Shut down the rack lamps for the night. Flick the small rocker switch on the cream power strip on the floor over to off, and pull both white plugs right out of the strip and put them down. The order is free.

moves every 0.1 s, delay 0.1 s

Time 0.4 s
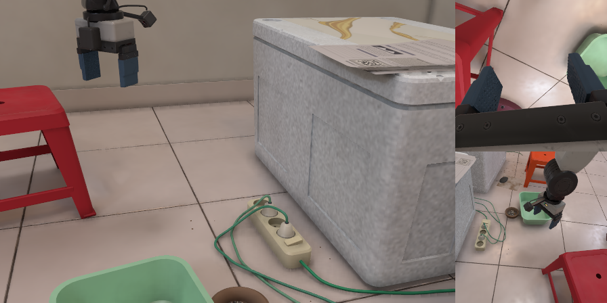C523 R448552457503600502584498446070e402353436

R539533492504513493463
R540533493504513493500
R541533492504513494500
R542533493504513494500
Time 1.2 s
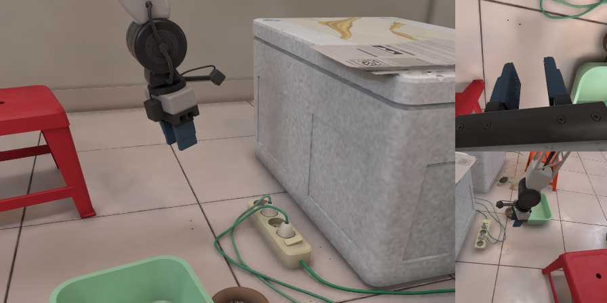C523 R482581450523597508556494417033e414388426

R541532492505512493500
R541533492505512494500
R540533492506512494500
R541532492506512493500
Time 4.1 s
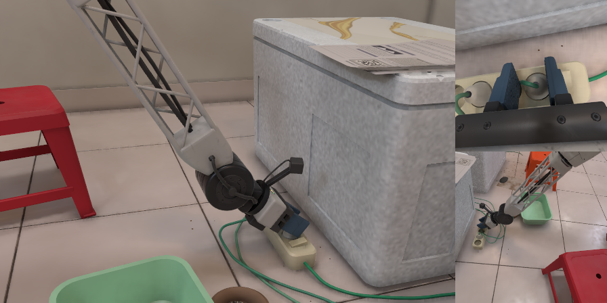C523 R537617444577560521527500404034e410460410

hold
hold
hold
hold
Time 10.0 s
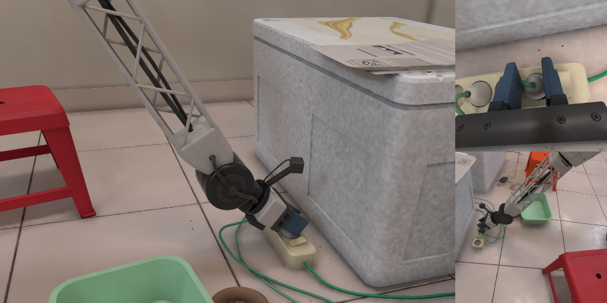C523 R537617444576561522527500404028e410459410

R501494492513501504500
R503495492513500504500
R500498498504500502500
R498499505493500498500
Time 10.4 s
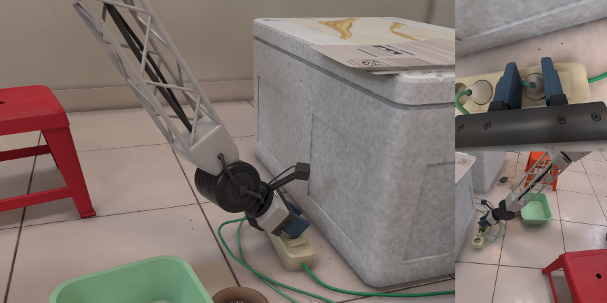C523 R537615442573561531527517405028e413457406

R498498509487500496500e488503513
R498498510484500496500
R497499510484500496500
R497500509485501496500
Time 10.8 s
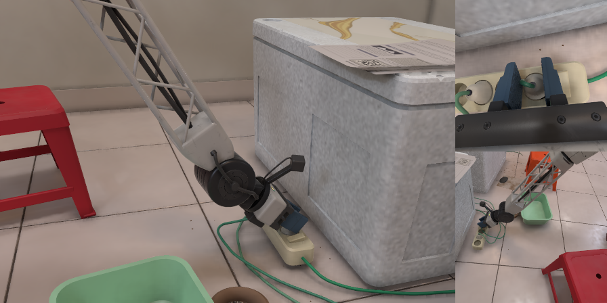C523 R536615444576561522527500404027e409458410

R498500506491501498500
R499500498502500501500
R501499493510500503500
R502499490514501504500
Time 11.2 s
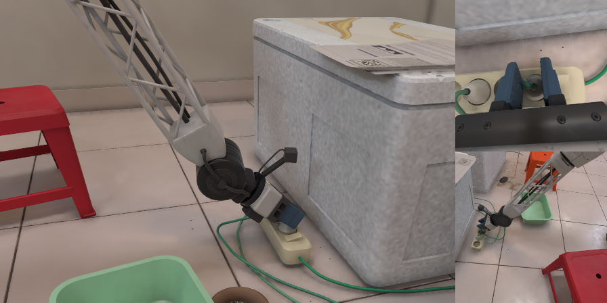C523 R536615446577561517527492404025e408458412

R503498490516500505500e511494485
R503499490516500505500e515493485
R502500491515500504500e512497486
R499501497507500502500
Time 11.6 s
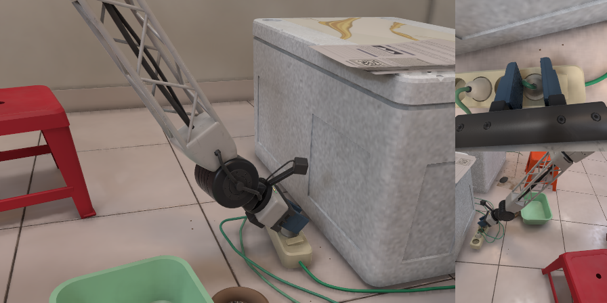C523 R537615442574561528527512404025e411457407

R498500504495500499500
R498499508487500496500e496497514
R497498510484500495500
R496499511483501496500
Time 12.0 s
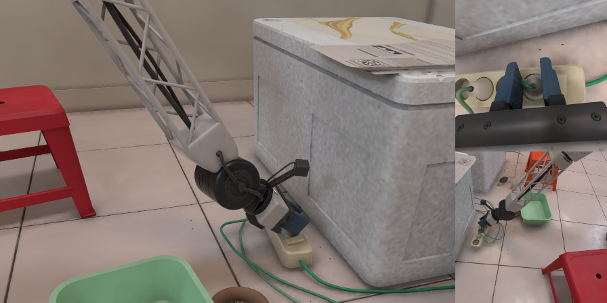C523 R537615443575561527527508404025e412456408

R496501510484501496500
R497500510486500497500
R498501505491500498500
hold
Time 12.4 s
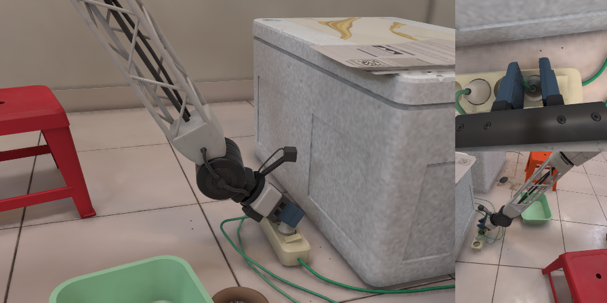C523 R536614447578561513527485405022e410456415

hold
hold
R499500498503501501500
R499501496506501502500
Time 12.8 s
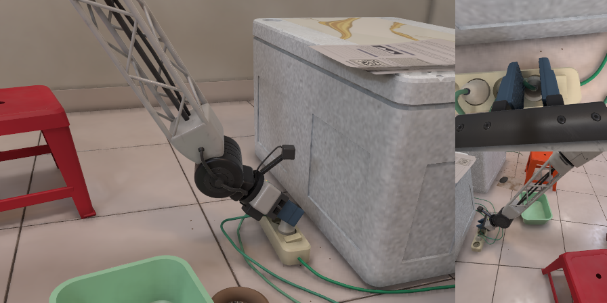C523 R536614448579560512527482405022e409457416

R500501495508500503500
R501501495508500503500
R501501494508500503500
R500502495507501502510
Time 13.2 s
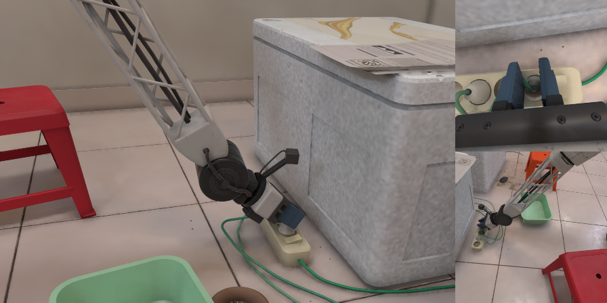C523 R536615446577561518527493404022e409457413

R500502497504501501507
R499502499501500501500
hold
R501500500
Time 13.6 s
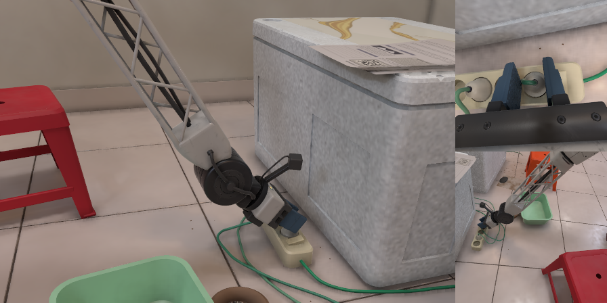C523 R536615445576562521527500404029e410457411

R501502500
R502504500
R502506501
R502506501
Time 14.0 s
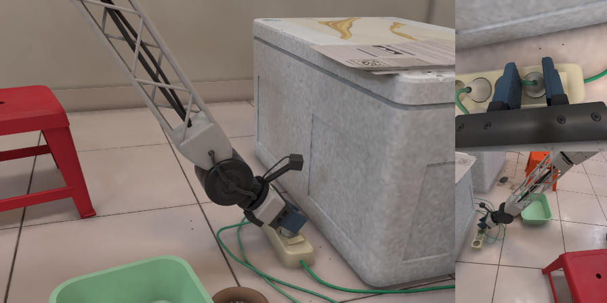C523 R536616445576562521527500404029e410458411

R501505500
R500504500500500500471
hold
hold
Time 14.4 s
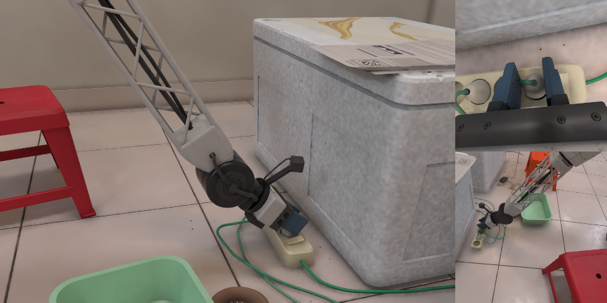C523 R537616445576562522527501404029e409460411

hold
hold
hold
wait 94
R501498497504500502500
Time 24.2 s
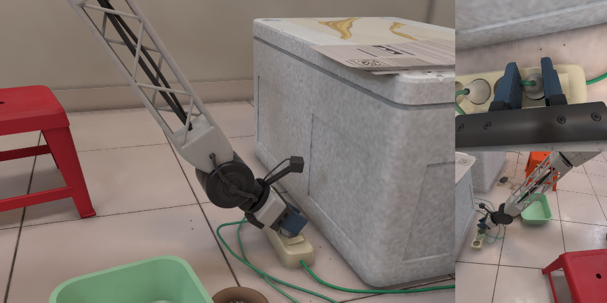C523 R537617445576561522527500404027e409460411

R502494494509500503500
R504494491514500503500
R504497491514500503500
R500499497504500501500
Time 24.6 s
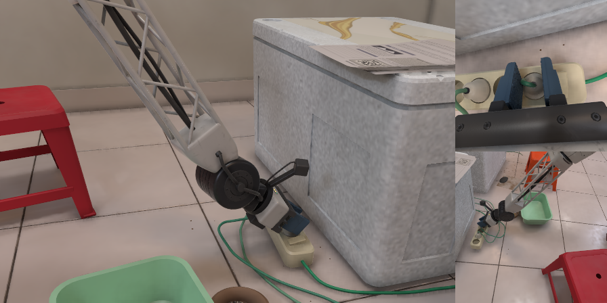C523 R538615443574561529527513404026e411458407

R499498505493500498500
R498498509487500496500e485505512
R497499511485500496500e485506514
R496500510484500496500e494500517
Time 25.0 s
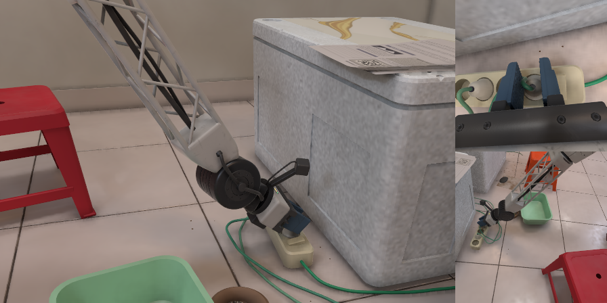C523 R537615444575561526527507404023e409459408

R498499509484501496500
R497500507488501497500
R499500500500500500500
R501500494510500503500
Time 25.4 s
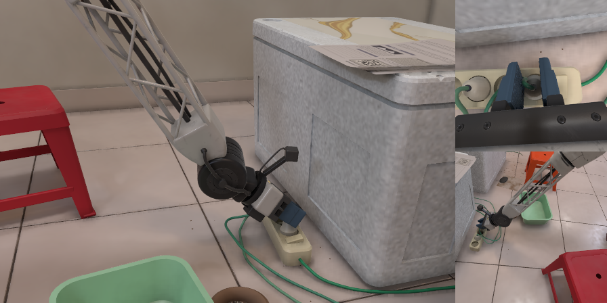C523 R536615447578561513527485405023e408459415

R502499491515500504500
R502500489516500504500e508496484
R502501489516500505500e515494485
R502501490516500505500
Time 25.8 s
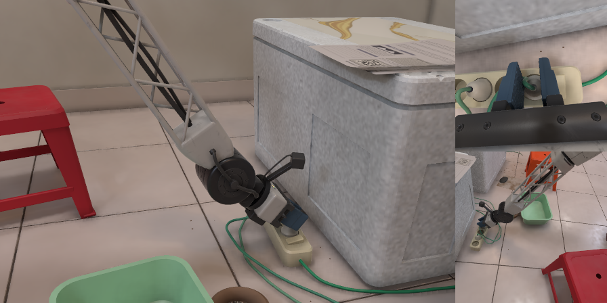C523 R537614444575561524527505404022e409459409

R501502493512500503500
R499502500500500500500
R498500507489500497500
R498498510484500496500
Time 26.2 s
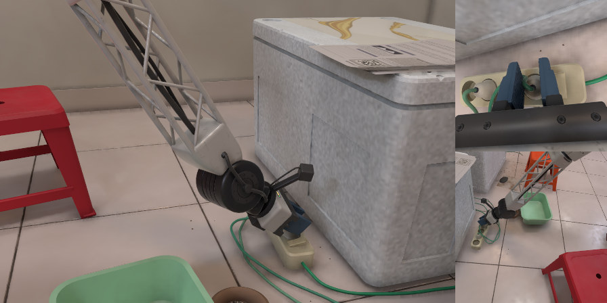C523 R538615442573560532527518405022e412458406

R496499511483500496500
R497500510484500496500e497498518
R497501510484500496500e501498519
R497502508487501496500
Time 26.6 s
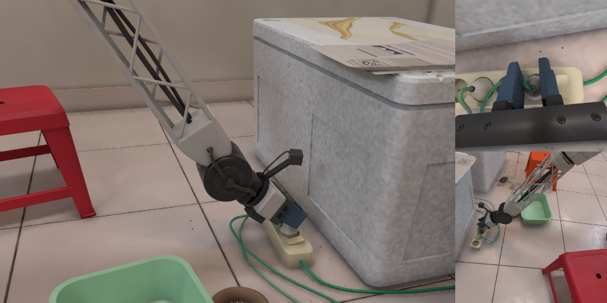C523 R537614446577561516527490404022e409457414

R498502504493501498500
hold
hold
hold
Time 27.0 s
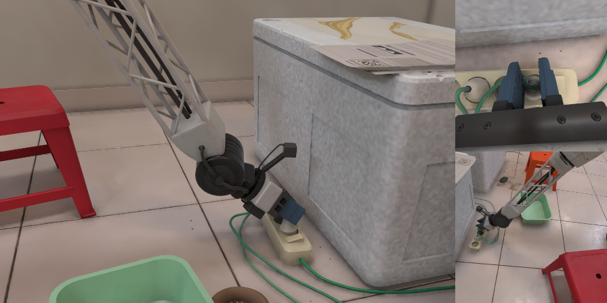C523 R536614448579560510527481405021e409457416

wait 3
R498503500499500500510
R498503500499500500507
hold
hold
R500500500501500500500
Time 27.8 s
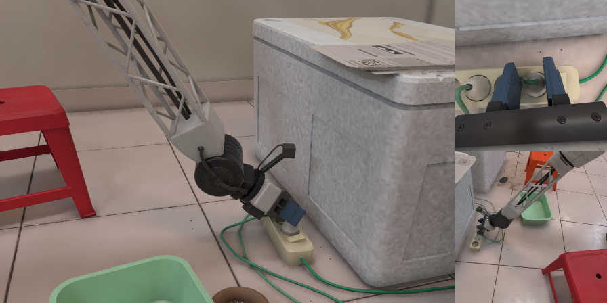C523 R536614448579560510527481406029e409457416

R500501500506500502500
R501502499511500503500
R502504498512500503500
R502505498511500503500
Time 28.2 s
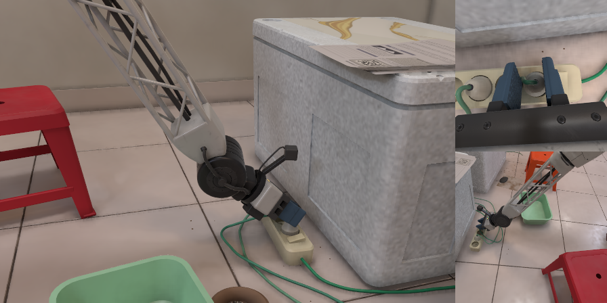C523 R536615448577561516527492404029e408459413

R501504499507500502500
hold
hold
hold
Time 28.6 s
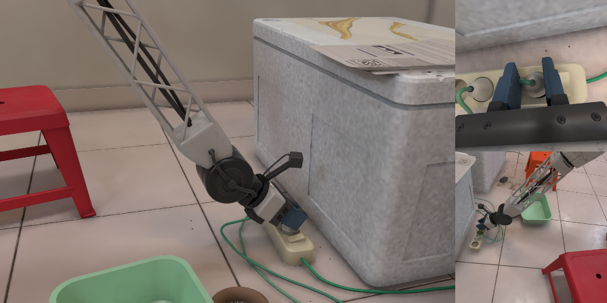C523 R537615447576561521527500404029e408460412

hold
R500502500500500500471
hold
hold
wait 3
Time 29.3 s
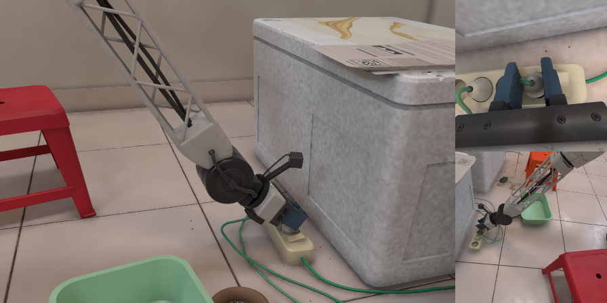C523 R537615447576561522527500404026e407460412

hold
hold
hold
R498504500500500501500
hold
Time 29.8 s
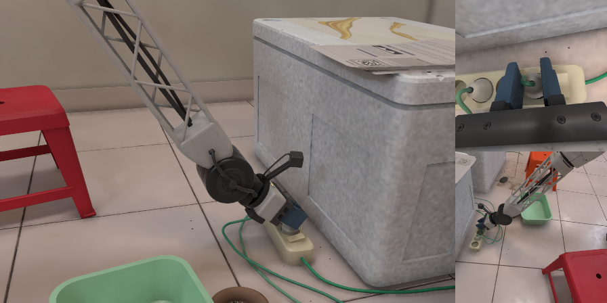C523 R537615447576561521527500404025e408460412

hold
R498499496505500502500
R499495492510500503500
R501494488514500504500
R502496488514500504500
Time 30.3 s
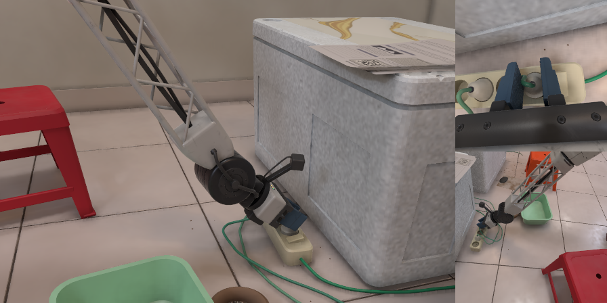C523 R536615446575561525527507404025e409458410

R499499494504500501500
R498497504492500498500
R497497508486500496500e485503512
R497497509485500495500
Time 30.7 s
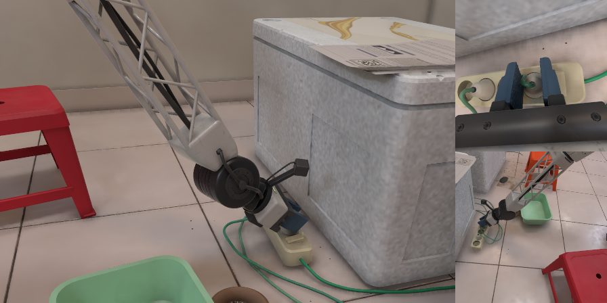C523 R536614444574561529527513404025e410457408

R495499508484500496500e493499516
R496498509484500496500e501495518
R496500507487501497500
R497501503493501498500
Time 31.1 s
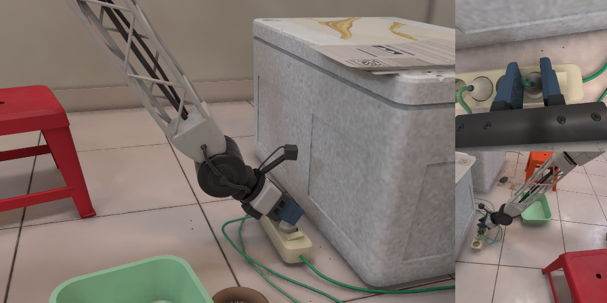C523 R535613447578561515527489405024e406457414

R498500501497500500500
hold
hold
hold
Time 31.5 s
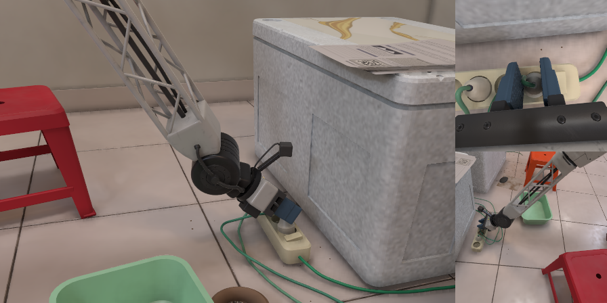C523 R534613448579560511527482405024e407457416

R501498497506501502500
R502498493512500503500
R503497490515500504500
R502499488516500505500e507496483
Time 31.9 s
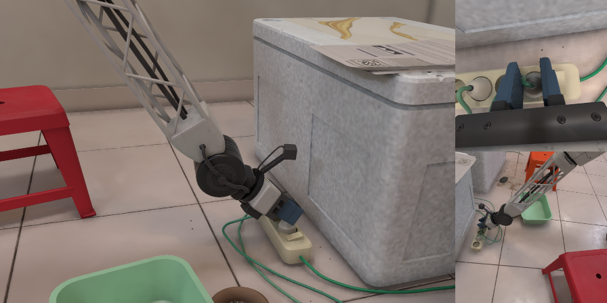C523 R535613446577561518527494404024e406457413

R502499489516500505500e515492485
R502500490516500505500e515493486
R502500491513500504500
R500499499501500500500
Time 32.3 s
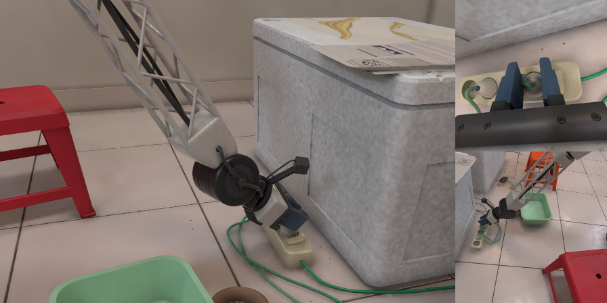C523 R536612442573561532526519405024e410455406

R498498506489500497500
R497498509484500496500
R497498511484500496500
R496500511484500496500e498497519
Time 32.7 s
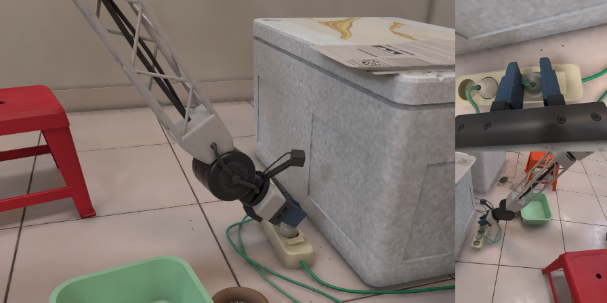C523 R536611444575561524527503404024e409455409

R497500510484500495500e505494520
R499500507488501496500
R500500500500501500500
R501498494511500503500
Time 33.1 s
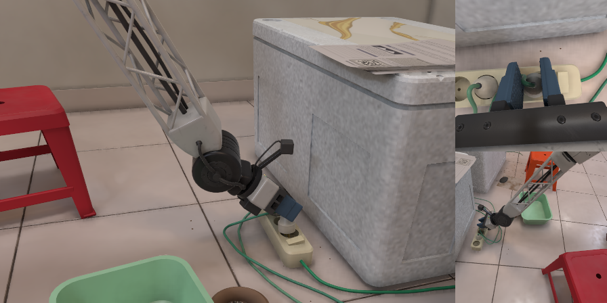C523 R534611447579560512526484405024e409453416

R503498490516499505500
R503500488517500505500e509496482
R504499488517500505500e515493483
R503500489517499505500e514496484
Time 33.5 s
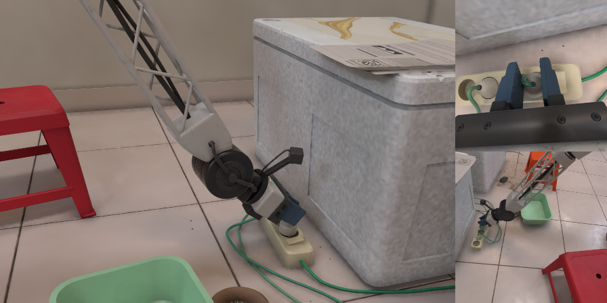C523 R536611444575561526526508404024e410453410

R501500492511499503500
R499498501499500500500
R498496507489500497500
R498495510485500496500
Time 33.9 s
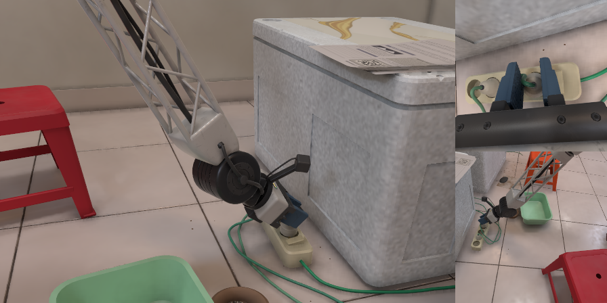C523 R536610442573561531527516405024e414451406

R498496509486500496500
R498499504492501498500
R499500501
hold
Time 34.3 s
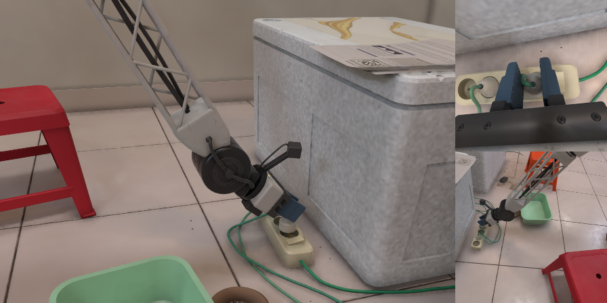C523 R535609445576561521527500404024e411450411

hold
hold
R497488499500500501500
R491479498500500502500
R476485496498500506500
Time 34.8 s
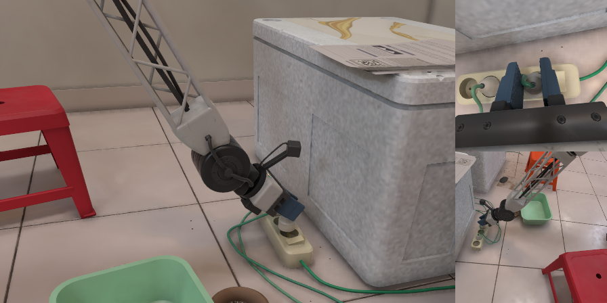C523 R534607445576562521527500404024e411447412

R457501494497500511500
R452509493497500513500
R456514493496500513500
R470521495497500512500
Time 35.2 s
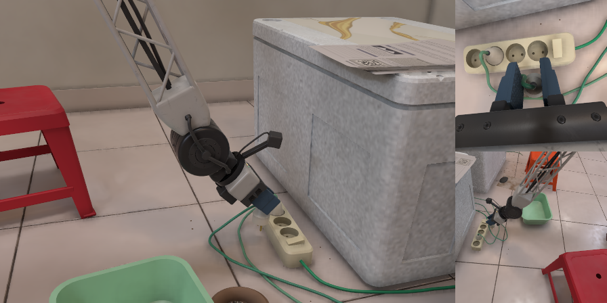C523 R519605442567572519527500404024e412433413

R486526497498500510500
R494528498498500507500
R498523500498500505520
R499513500499500503500
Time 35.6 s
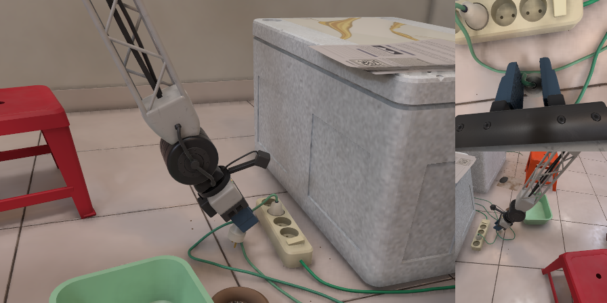C523 R511615441556581516527500404024e412437413

hold
hold
hold
hold
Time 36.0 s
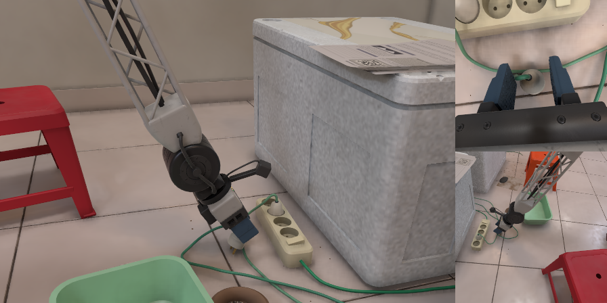C523 R511619441554583515527500404044e412440413

R501500500
hold
hold
hold
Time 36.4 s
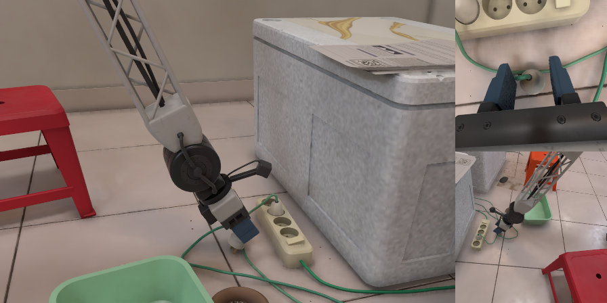C523 R511619441554583515527500404044e412440413

R500485500499500502500
R501470503499500504489
R507467517499499507500
R508477530498497509500e499484516
